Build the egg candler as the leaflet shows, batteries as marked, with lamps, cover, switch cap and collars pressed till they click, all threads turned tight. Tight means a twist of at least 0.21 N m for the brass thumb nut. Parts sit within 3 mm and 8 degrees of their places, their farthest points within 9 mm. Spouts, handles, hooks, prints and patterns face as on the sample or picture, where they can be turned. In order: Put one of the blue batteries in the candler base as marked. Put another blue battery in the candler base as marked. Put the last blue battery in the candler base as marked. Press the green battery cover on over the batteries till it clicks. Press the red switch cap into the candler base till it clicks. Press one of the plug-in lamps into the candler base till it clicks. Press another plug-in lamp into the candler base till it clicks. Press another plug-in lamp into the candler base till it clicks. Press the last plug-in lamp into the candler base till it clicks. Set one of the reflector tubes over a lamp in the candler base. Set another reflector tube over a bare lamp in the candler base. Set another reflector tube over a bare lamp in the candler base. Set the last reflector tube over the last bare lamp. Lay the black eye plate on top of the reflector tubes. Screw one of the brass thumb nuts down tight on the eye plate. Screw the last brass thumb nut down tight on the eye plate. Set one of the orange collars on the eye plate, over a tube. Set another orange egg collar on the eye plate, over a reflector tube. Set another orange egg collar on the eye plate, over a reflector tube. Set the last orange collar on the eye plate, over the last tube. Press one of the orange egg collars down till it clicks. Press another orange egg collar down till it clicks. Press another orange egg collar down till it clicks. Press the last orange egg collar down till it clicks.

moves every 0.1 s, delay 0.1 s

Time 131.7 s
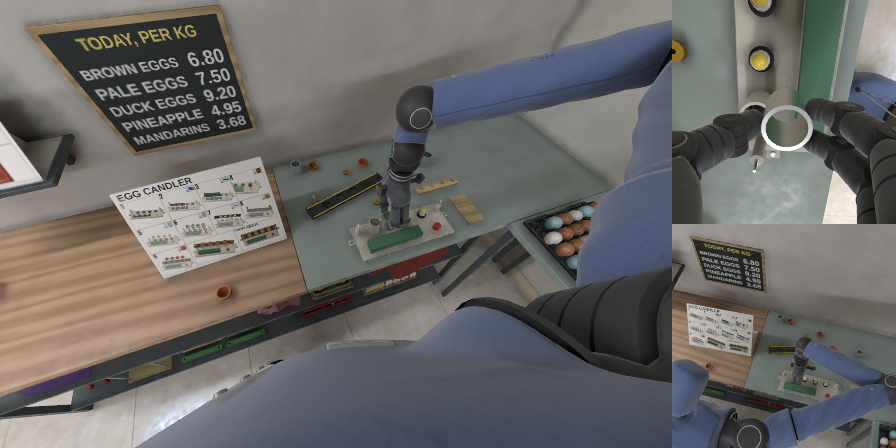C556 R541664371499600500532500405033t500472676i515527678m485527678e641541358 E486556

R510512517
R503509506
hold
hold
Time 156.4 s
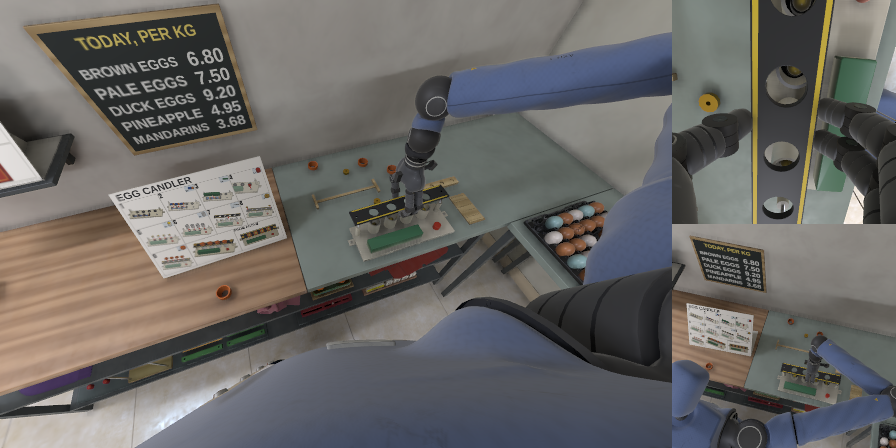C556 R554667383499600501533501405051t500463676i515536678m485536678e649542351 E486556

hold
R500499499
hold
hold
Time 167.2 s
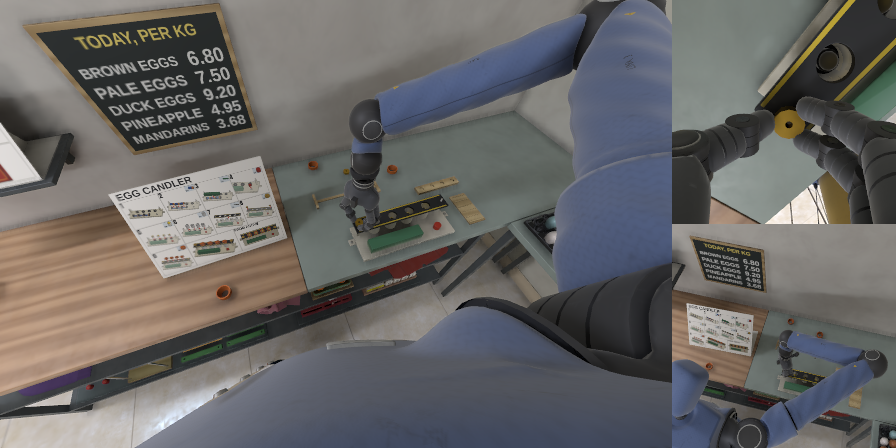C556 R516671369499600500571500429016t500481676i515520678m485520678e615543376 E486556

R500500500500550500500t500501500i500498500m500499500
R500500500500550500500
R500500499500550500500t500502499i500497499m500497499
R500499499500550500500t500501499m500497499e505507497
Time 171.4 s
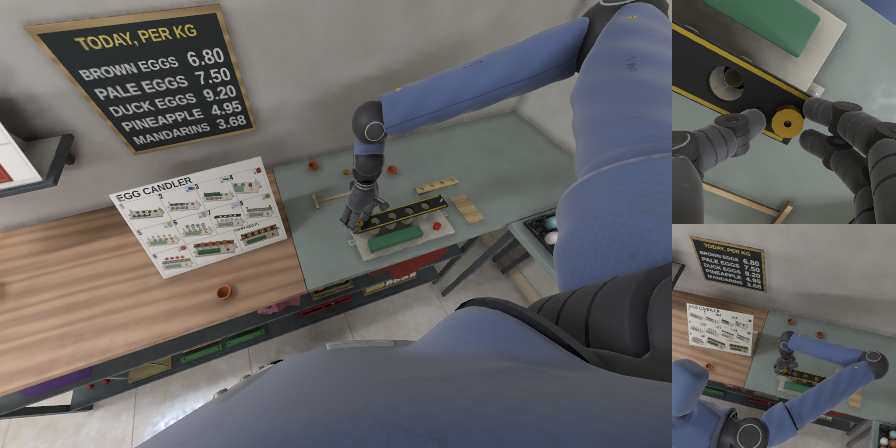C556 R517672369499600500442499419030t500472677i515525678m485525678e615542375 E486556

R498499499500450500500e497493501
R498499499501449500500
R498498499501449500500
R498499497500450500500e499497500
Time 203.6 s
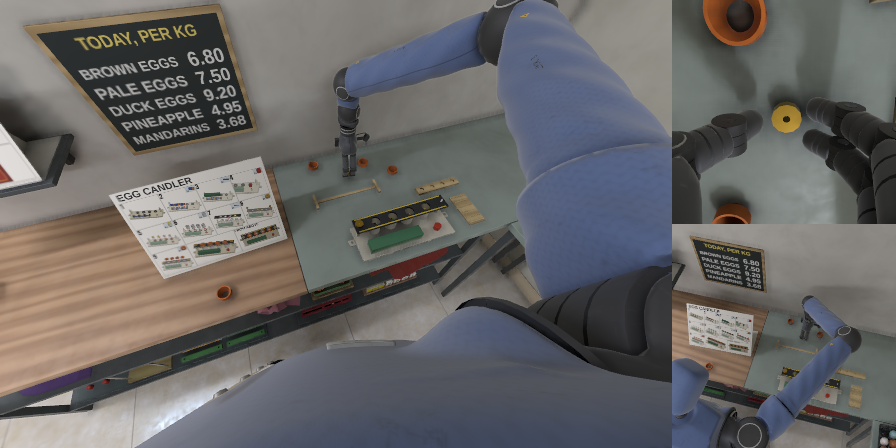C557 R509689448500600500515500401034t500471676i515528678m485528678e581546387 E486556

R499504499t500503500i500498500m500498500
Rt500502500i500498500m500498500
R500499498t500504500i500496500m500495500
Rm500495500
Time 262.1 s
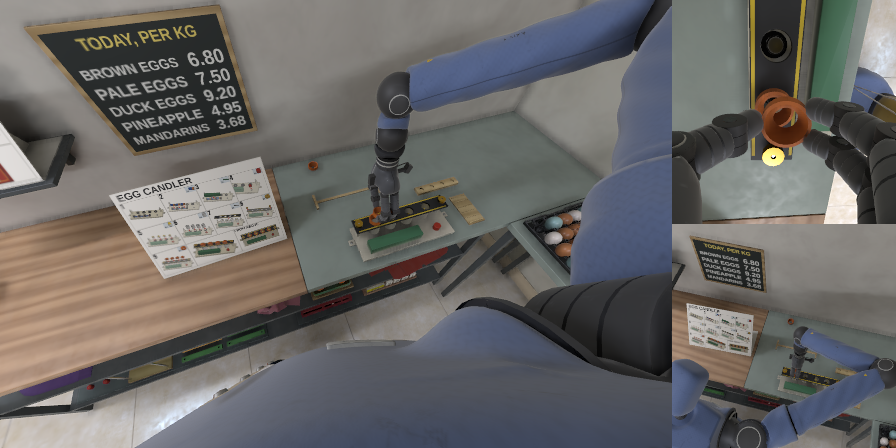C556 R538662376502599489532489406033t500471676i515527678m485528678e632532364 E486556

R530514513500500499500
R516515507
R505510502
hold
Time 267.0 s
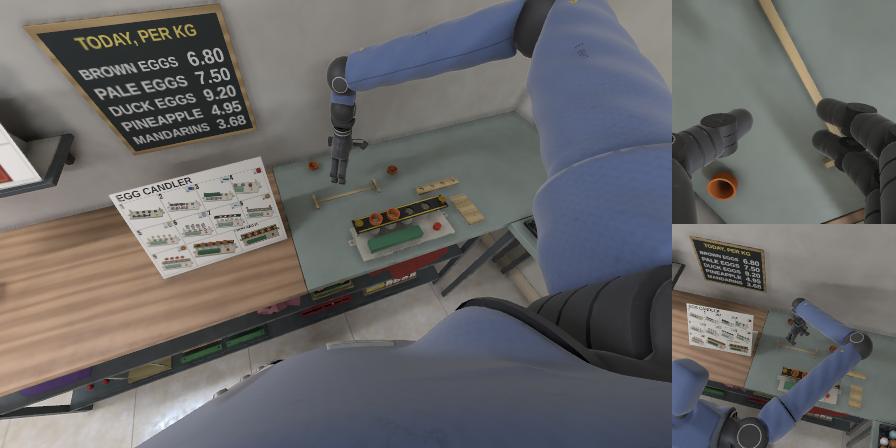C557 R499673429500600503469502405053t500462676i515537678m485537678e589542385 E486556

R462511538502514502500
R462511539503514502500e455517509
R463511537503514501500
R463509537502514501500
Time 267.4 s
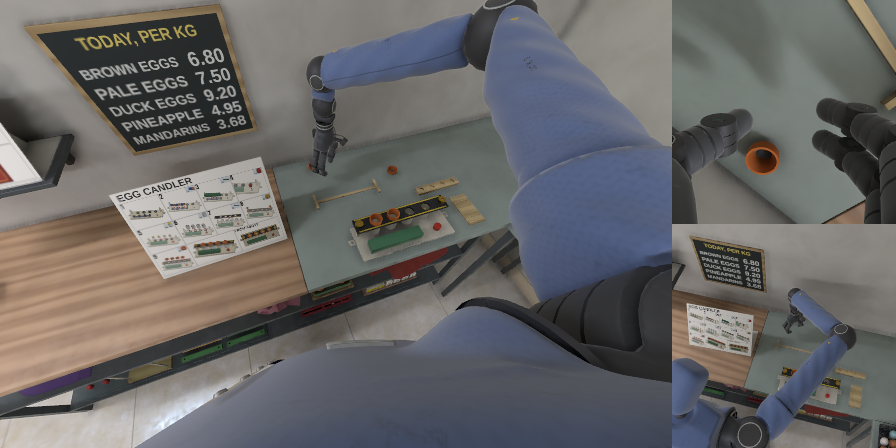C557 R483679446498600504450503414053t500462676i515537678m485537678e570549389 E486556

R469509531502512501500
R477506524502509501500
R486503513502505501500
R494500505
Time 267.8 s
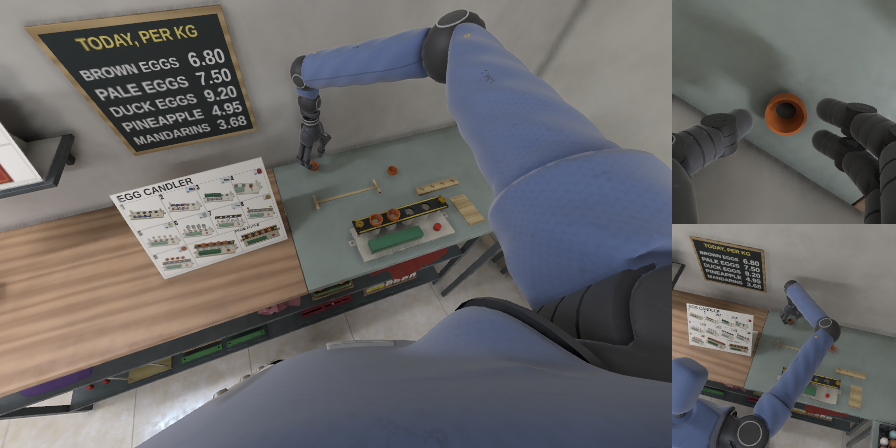C557 R473682456498600505438502421053t500462676i515537678m485537678e556555389 E486556

hold
hold
hold
hold
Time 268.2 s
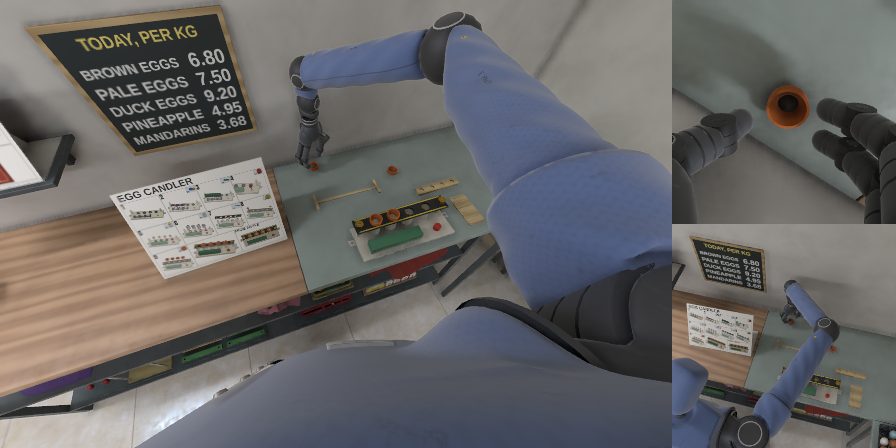C557 R473682457497600506438503421053t500462676i515537678m485537678e556555390 E486556

hold
R499498499
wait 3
R500505498
R501512497
R501515497
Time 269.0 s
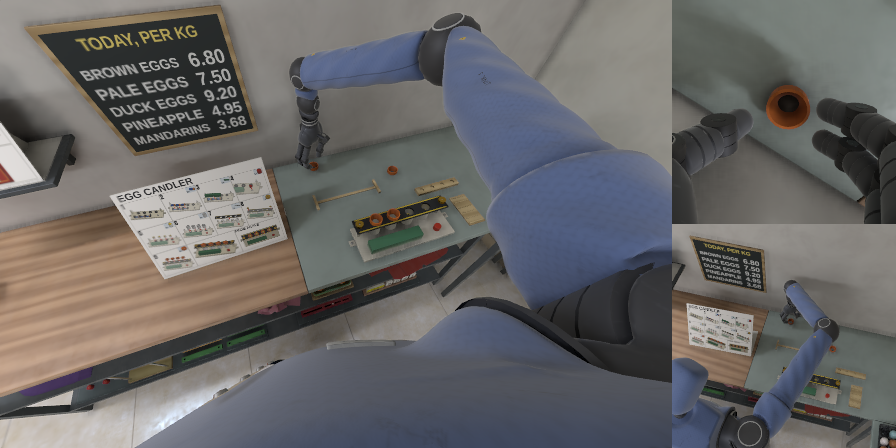C557 R473685457497600506438503421053t500462676i515537678m485537678e555557390 E486556

R500513498t500504500i500496500m500496500
R499508498t500503500i500499500m500499500
R499503498t500504500i500497500m500497500
R499500498i500497500m500497500
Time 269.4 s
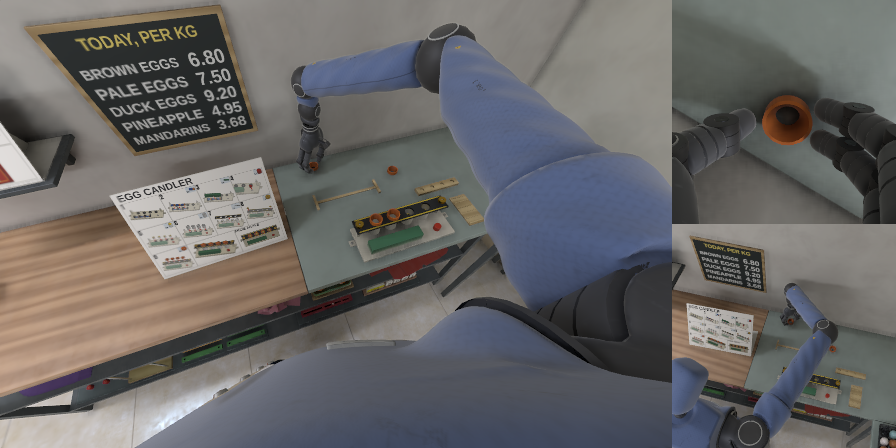C557 R473689456497600506438503421048t500465676i515535678m485535678e555560389 E486556

Rt500505500i500496500m500495500
Ri500496500
Rt500504500i500496500m500496500
Rt500500501i500499500m500500501
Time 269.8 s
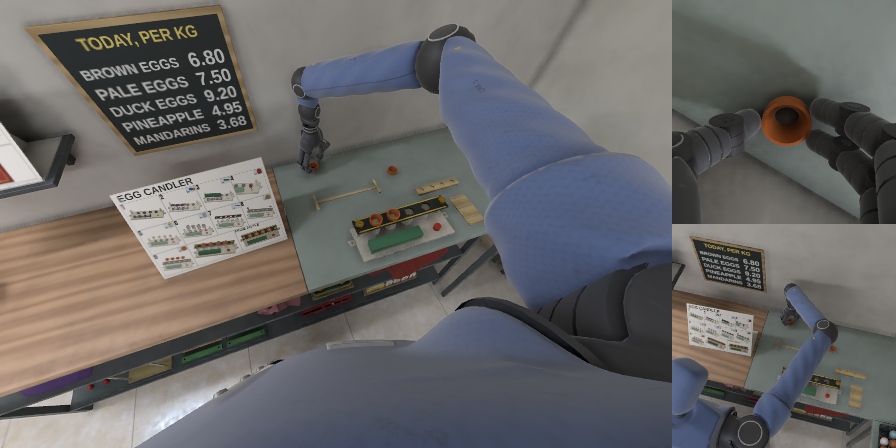C557 R473689456497600506438503421039t500469676i515530678m485530678e555560389 E486556

Rt500506498i500496499m500496499
R500498499t500512497i500492498m500491498
R503494496500499499500t500516495i500489497m500488497
R509488492500497499500t500514496
R519485484499494500500t500514495i500488497m500487496e523486500
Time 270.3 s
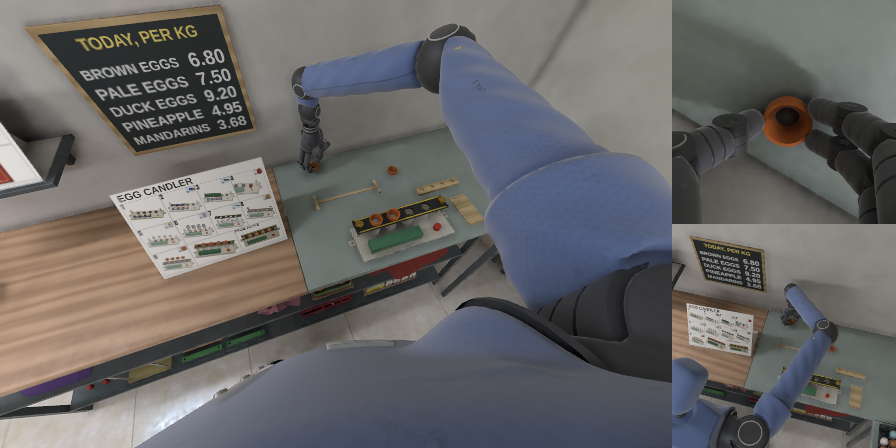C557 R474688455498600506439503421035t500472676i515529677m485529678e557558389 E486556

R530484476499491500500e537485499
R537485469498489500500e544485497
R540485467497488500500m500487497
R541486466497487499500
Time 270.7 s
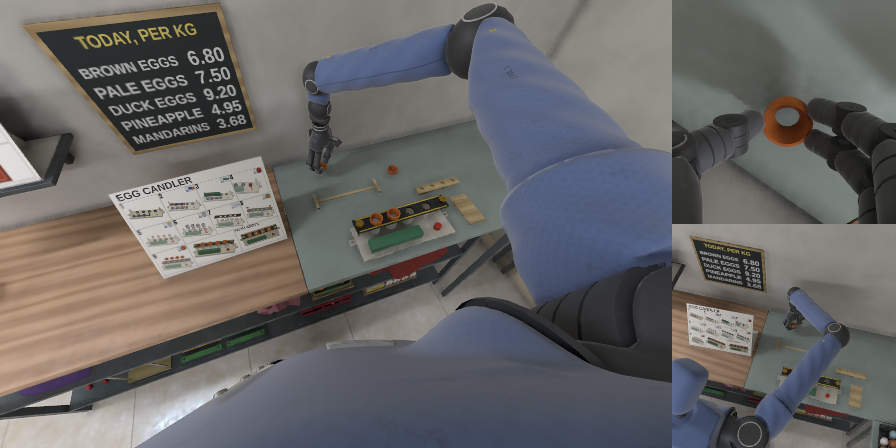C557 R487682445497600504450502413034t500472676i515528677m485529678e576549388 E486556

R541487466497487499500
R540488466497487499500
R541488466497487500500
R541488466497487500500e542488486
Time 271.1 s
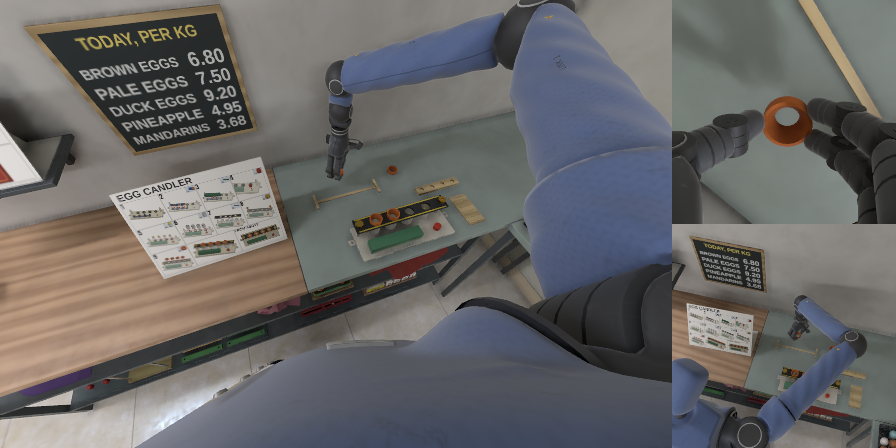C557 R504677432498600501468501405034t500472676i515528677m485529678e596544383 E486556

R542488466497487500500e542487484
R541487466498486500500
R542489465497486500500
R541487466497487500500
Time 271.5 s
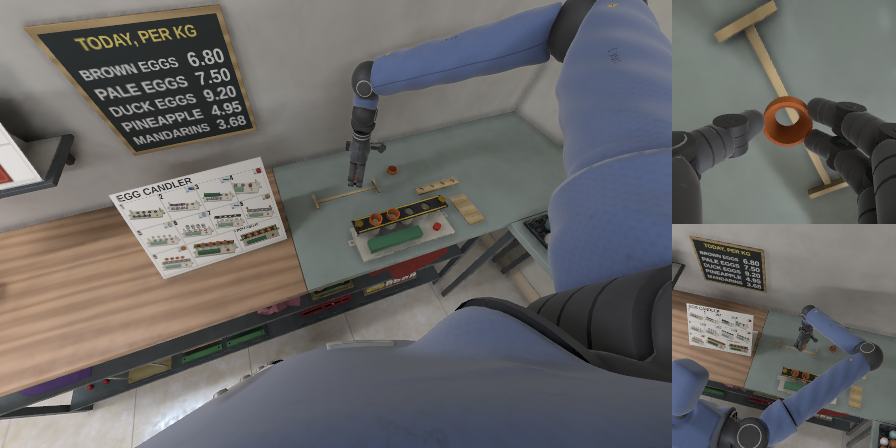C557 R520673419497600499484499401034t500472676i515528677m485529678e610540377 E486556

R541488467497487500500
R541488467497487500500e539492476
R541489466497487500500e539492474
R540489466498487500500e539495472
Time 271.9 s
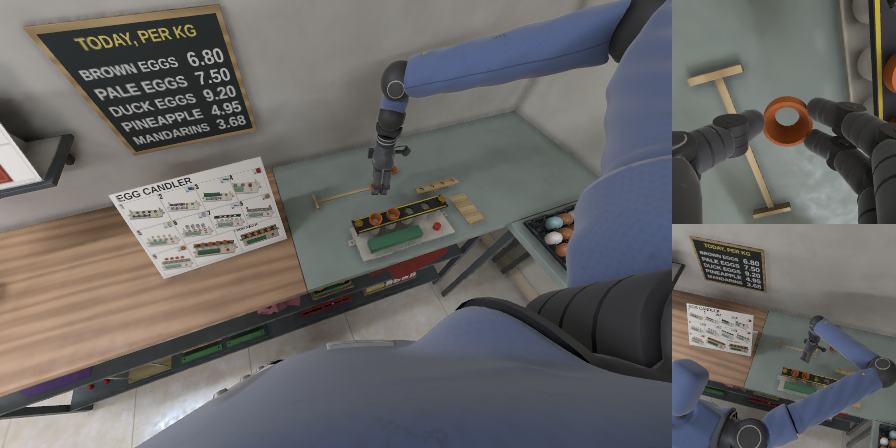C556 R539668404497600495506495400034t500472676i515528677m485529678e632535364 E486556

R541492466498487500500e539499470
R540494467497487501500e538501469
R537498469497488501500e533503471
R528503477498491500500e525506478
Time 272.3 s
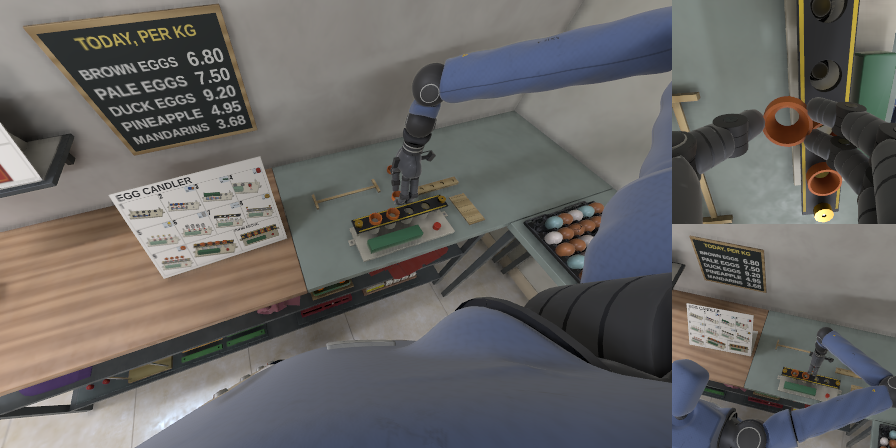C556 R556665391497600492525493403034t500472676i515528677m485529678e648535351 E486556

R517508484499495500500e512506488
R506506493499497499500e505506496
Re501502500
R499499499
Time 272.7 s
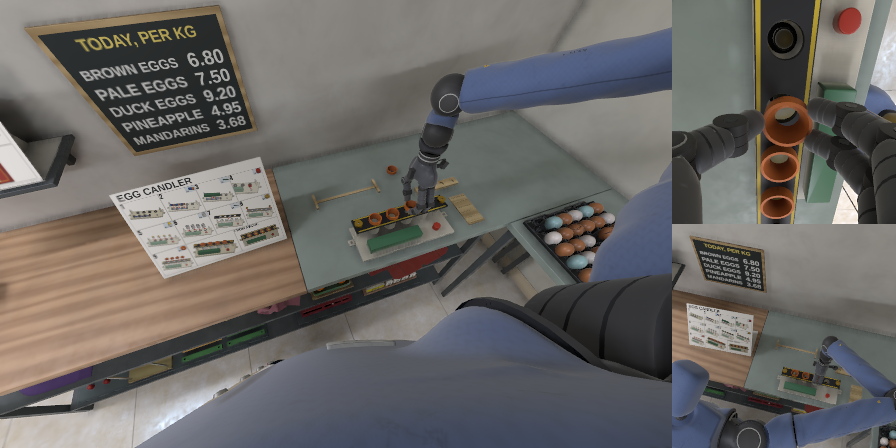C556 R563668385498600491532492406034t500472676i515528677m485529678e651536349 E486556

hold
hold
R499502499499501500500
R498507500498501500500
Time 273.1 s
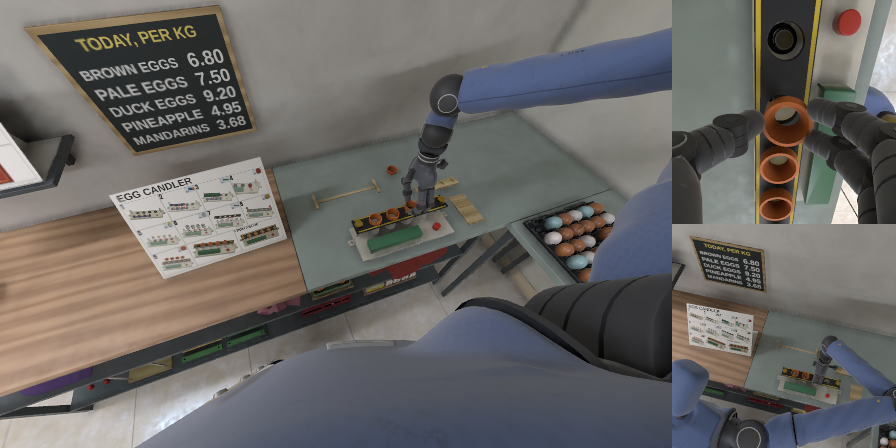C556 R563668385498600490532491406034t500472676i515528677m485529678e651537349 E486556

R498508501
R498504500
R498501499
R499500500
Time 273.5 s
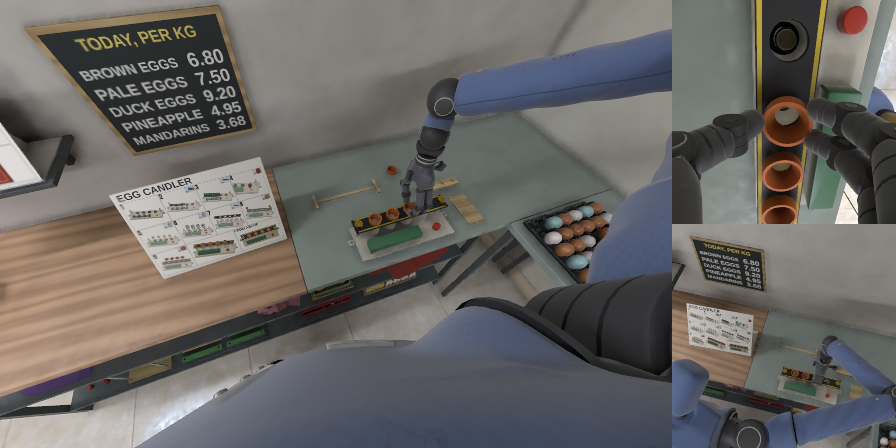C556 R563671386498599488532490406034t500472676i515528677m485529678e650538350 E486556

R499500500501500501500
R499501499503500501500
R500502496507500502500e516512485
R500501495510500504500e524518476
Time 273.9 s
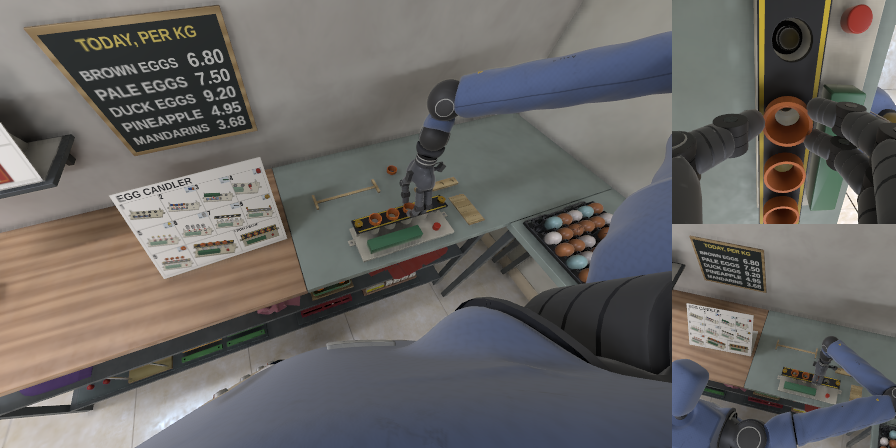C556 R562672386497599490532492406034t500472676i515528677m485529678e651538350 E486556

R501500495508500503500e521515479
R500499497
hold
hold
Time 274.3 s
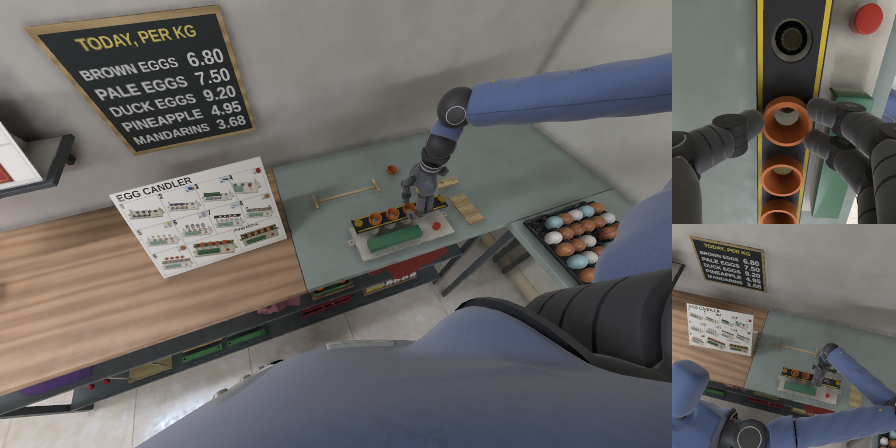C556 R562672386494600500532502405034t500472676i515528677m485529678e657543344 E486556

Rt500511497i500492498m500491497
Rt500504499i500497499m500497499
Rt500499500i500501500m500501500
Rt500498500i500502500m500502500
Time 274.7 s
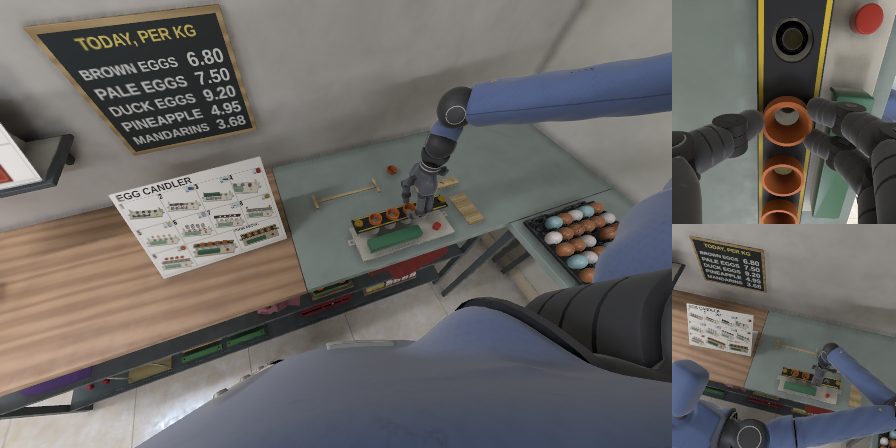C556 R563672385494600500532502405036t500471676i515528677m485529678e657543343 E486556

Rt500497500i500503500m500503500
Rt500497500i500504500m500504500
R499498499t500497500m500503500
Ri500503500
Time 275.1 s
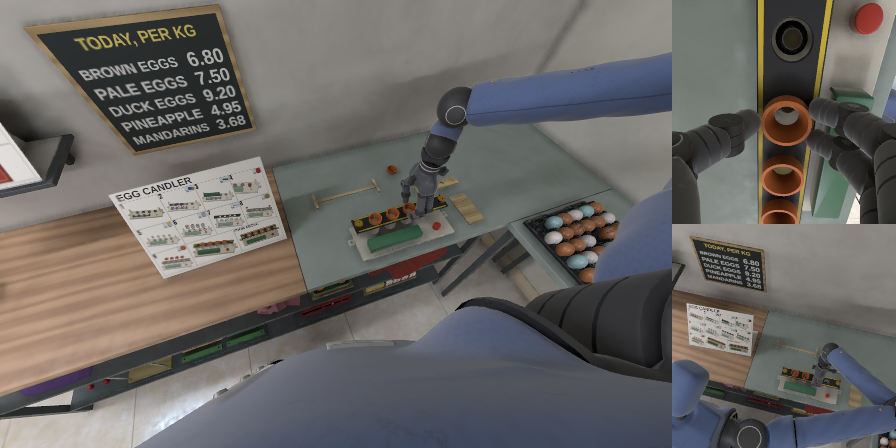C556 R563672385494600500532502405042t500467676i515531677m485533678e657543343 E486556

Rm500501500
Rt500499500
R499496499i500501501
R499488501
R499480505t500499501
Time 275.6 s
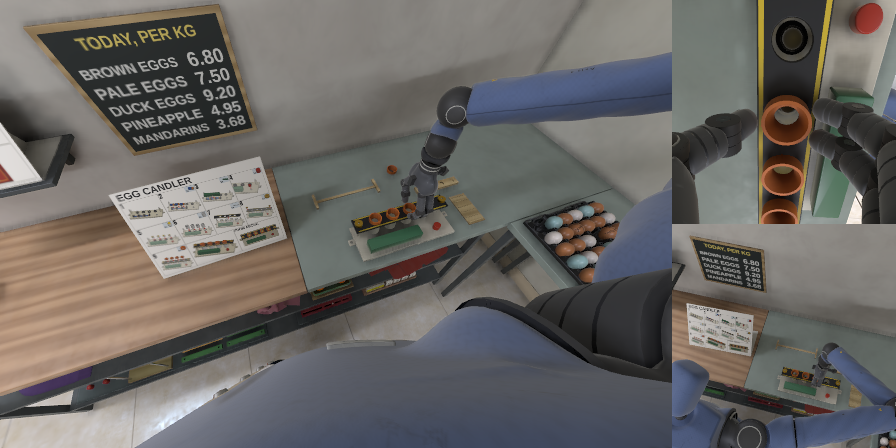C556 R563672385494600500532502405046t500466676i515534677m485534678e657543343 E486556

R498479517t500499500
R497483530500500499500t500496500i500503500m500503500
R496492542500500498500e481494520
R495501549e476495524
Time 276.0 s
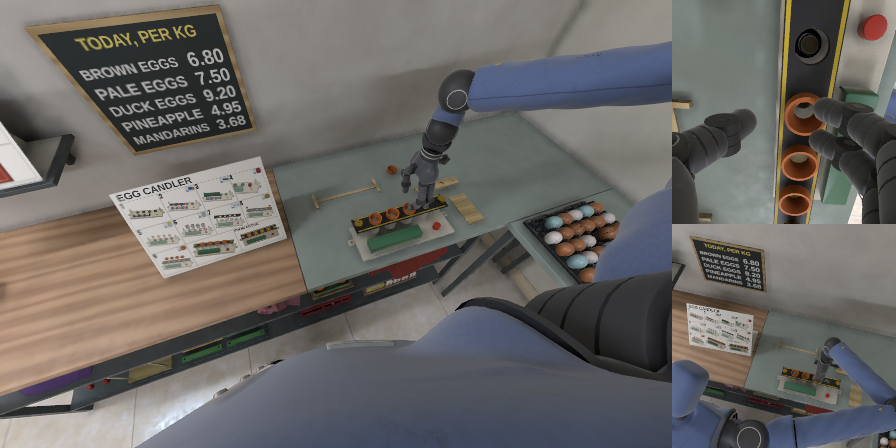C556 R562664395494600500532502405050t500463676i515535678m485535678e653539348 E486556

R496509550500500498500e473499526
R496513549501500498500e473504525
R496514548e473506524
R497516547501500499500e471508524
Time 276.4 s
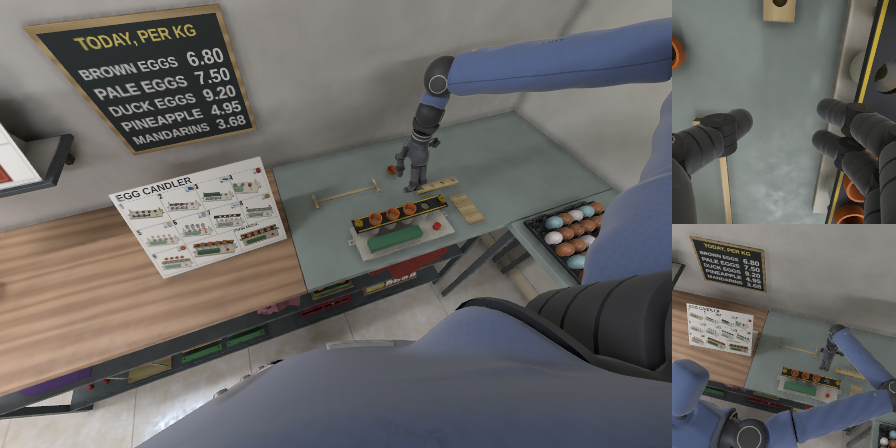C557 R561669416496600499532500405053t500461676i515537678m485537678e641539358 E486556

R496516548502500498500e468507525
R496517547
R496516546
R497516543501500499500
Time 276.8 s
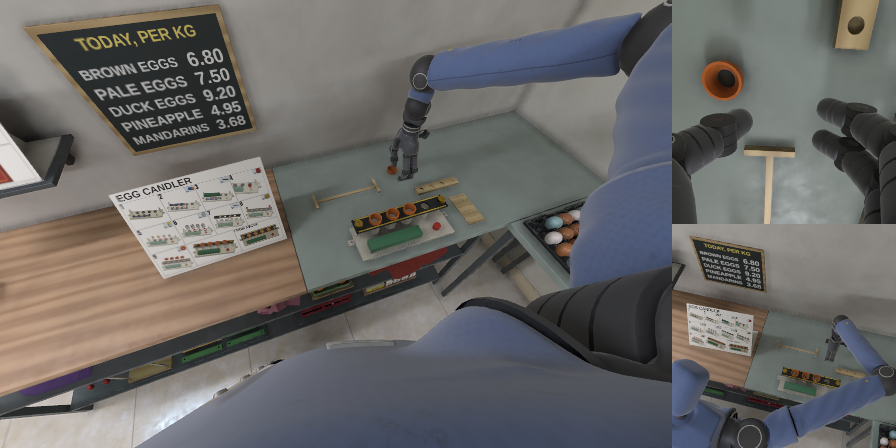C557 R559676437498600499532500405053t500461676i515537678m485537678e628543368 E486556

R497512534
R498507523502500498500
R499502510
R499499502
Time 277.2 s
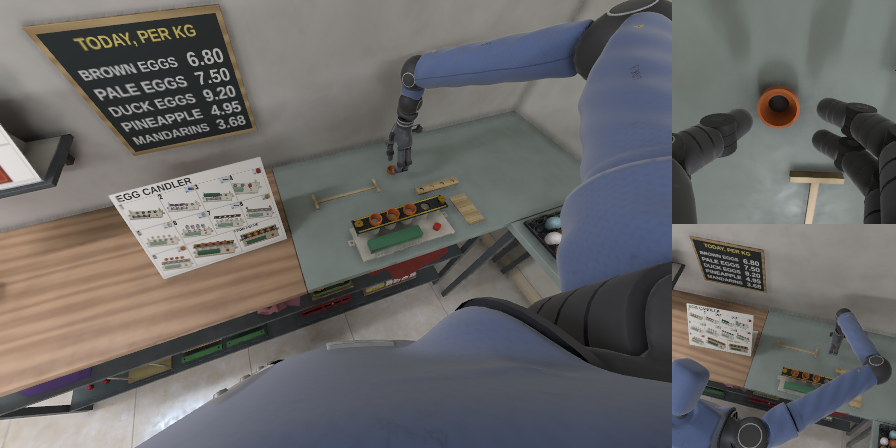C557 R559682450500600500532500405053t500461676i515537678m485537678e619546373 E486556

hold
hold
R499506499500500500500
R498513499
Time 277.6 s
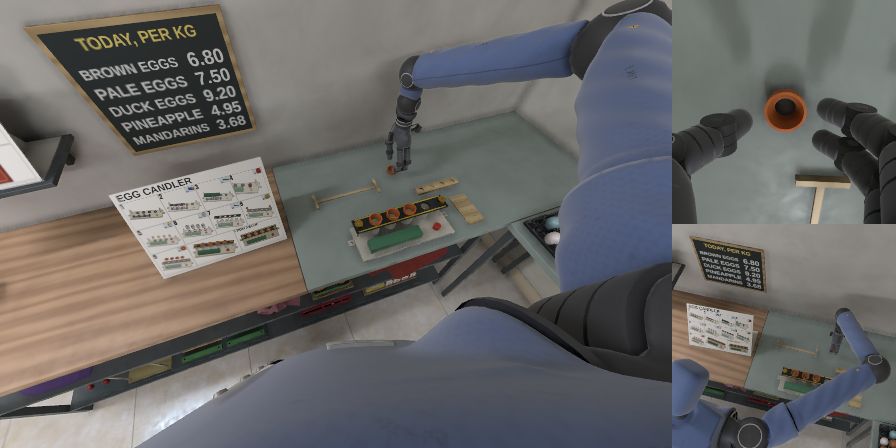C557 R559682451500600501532501405053t500461676i515537678m485537678e619546373 E486556

R499515499
R499512499t500504500i500495500m500496500
R499507499t500510500m500495500
R499503498i500495500m500495500
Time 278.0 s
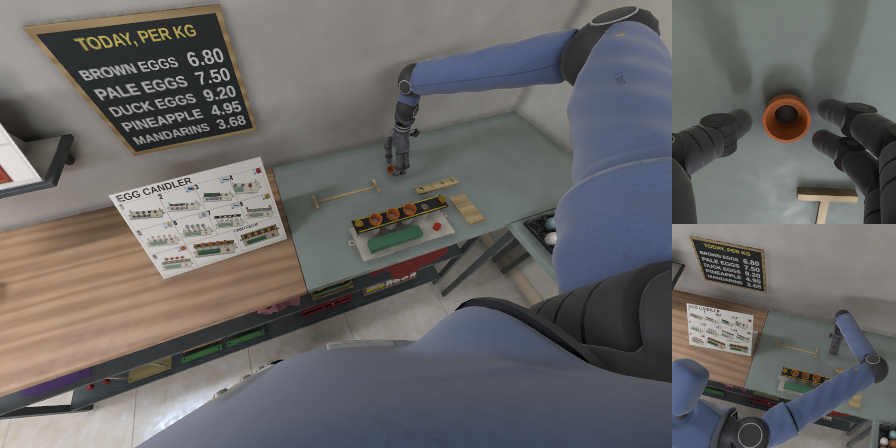C557 R558688451500600500532500405050t500463676i515535678m485535678e618550374 E486556

Rt500505500i500495500m500495500
R499499499t500502500i500495500m500495500
R499499499t500502500i500498500m500498500
Rt500508498i500495498m500494498e496501503
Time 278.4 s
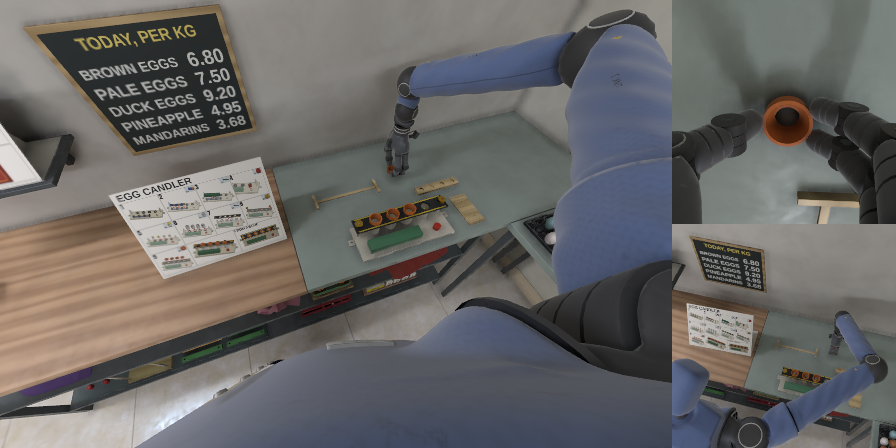C557 R558689451500600500532500405037t500470676i515530678m485530678e618550374 E486556

Rt500514496i500491497m500491497
Rt500515495i500489497m500489497
Rt500515495i500489497m500488497
hold
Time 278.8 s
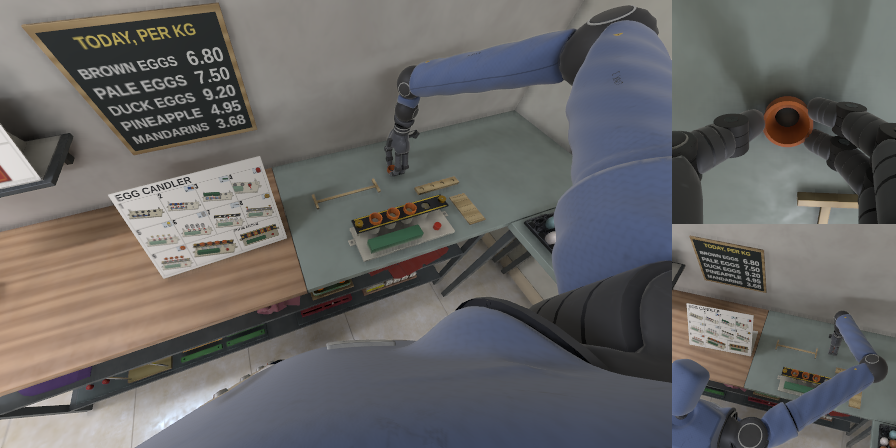C557 R558688451500600500532500405034t500473676i515529677m485529678e617549374 E486556

Ri500489497
R499497499
hold
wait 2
R501492494
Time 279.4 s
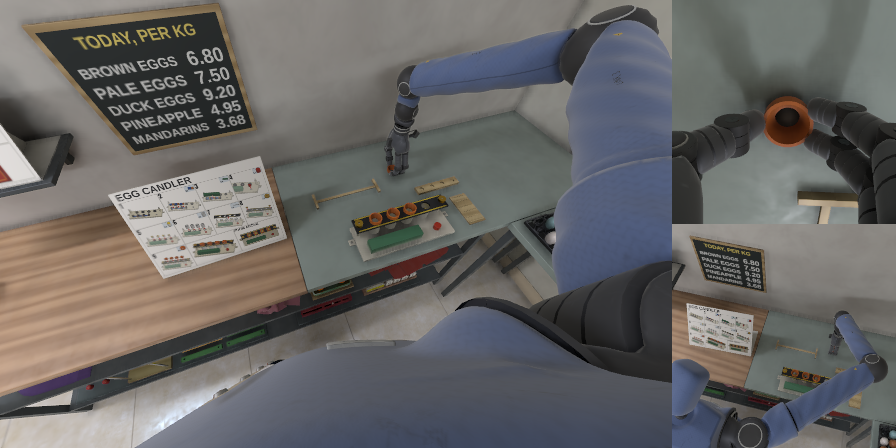C557 R558688451500600500532500405033t500473676i515528677m485529678e617549374 E486556

R504485486499500500500
R509478472
R513476459498500499500
R515476452497500499500e532487480
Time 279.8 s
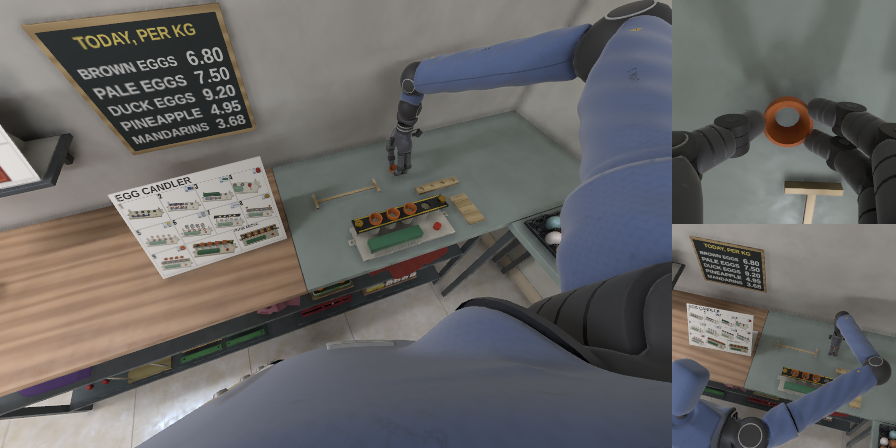C557 R561682442500600500532500405033t500473676i515528677m485529678e627544368 E486556

R516477449496500499500e531487479
R517478447496500499500e531490477
R516479446496500499500e530493476
R516479447496500499500e531495474
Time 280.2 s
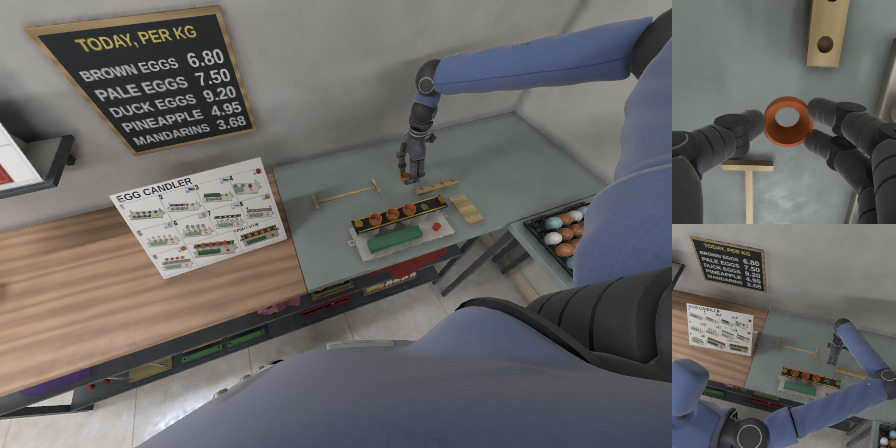C556 R568674422501600496532496405033t500473676i515528677m485529678e641540358 E486556

R517480447496500499500e529495474
R517484447496500499500
R515488450496500499500
R511496461496500499500
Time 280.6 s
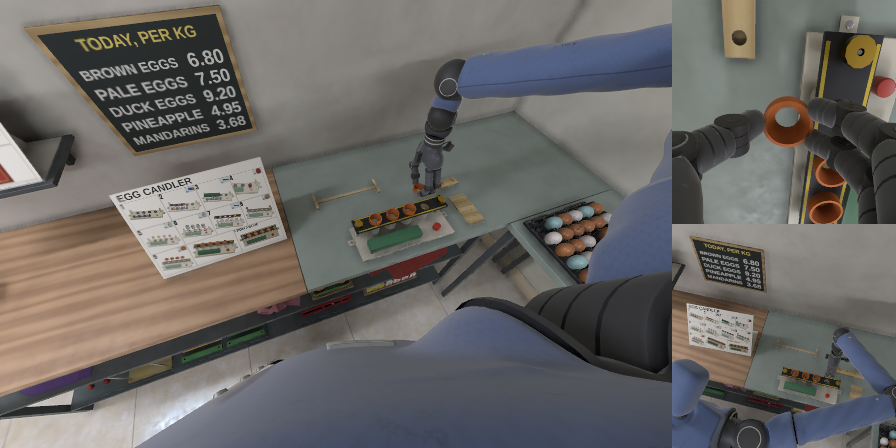C556 R575667400503600492532492406033t500473676i515528677m485529678e654539346 E486556

R507504475
R503505488
hold
R499498499499500500500
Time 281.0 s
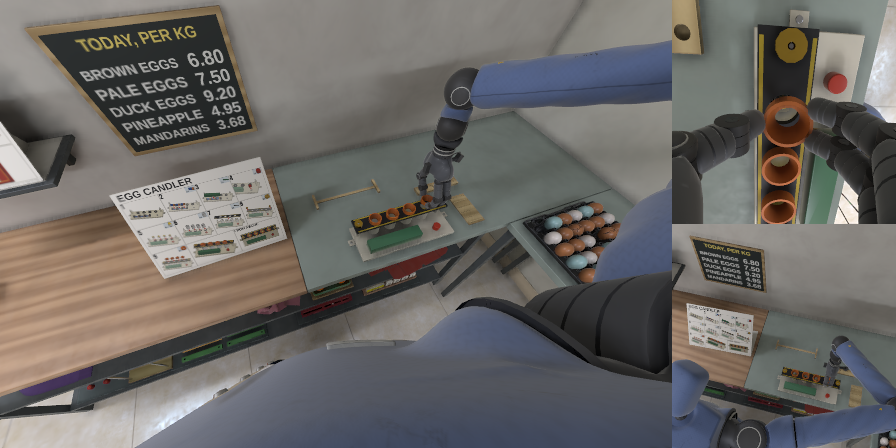C556 R578668391503599490532489406033t500473676i515528677m485529678e657540343 E486556

R499498498
R500499498
R500503499
R499507500
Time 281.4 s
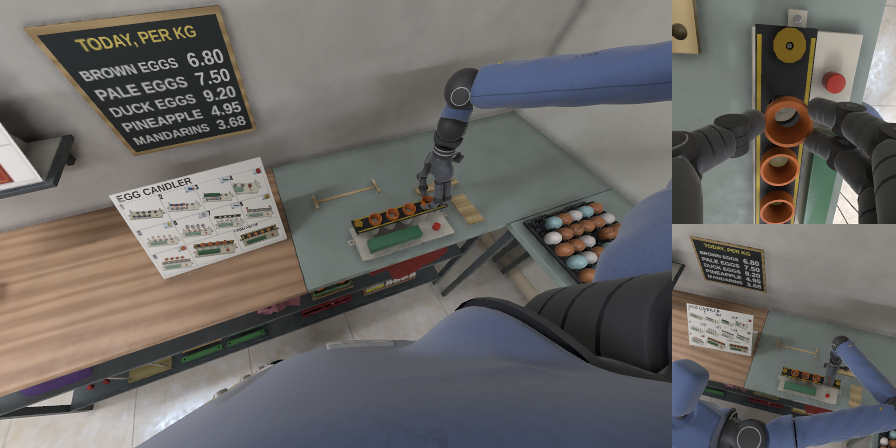C556 R578668391503599489532488406033t500473676i515528677m485529678e657540343 E486556

R498507499
R498505499
R499502500
R499500500
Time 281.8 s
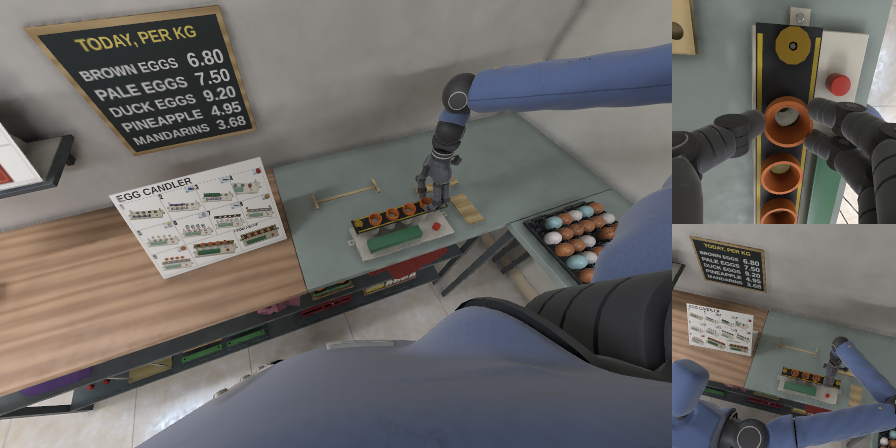C556 R578672391503599489532488406033t500473676i515528677m485529678e656542344 E486556

R499500500501500500500e500498500
R499501499503500501500
R500501497507500502500
R500500495510500503500
